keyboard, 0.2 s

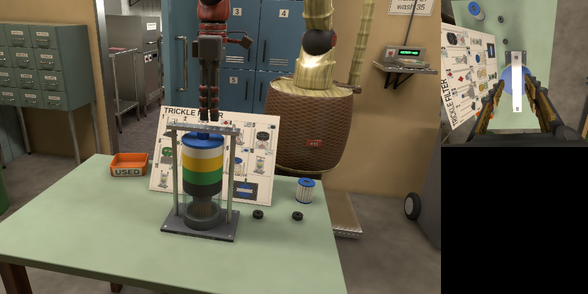R -14 222 753, 1 100 1, -17 1 -99, 50. Camera 572, 1 40 92, 100 -4 0

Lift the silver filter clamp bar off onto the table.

> a16 f18 s1 e1
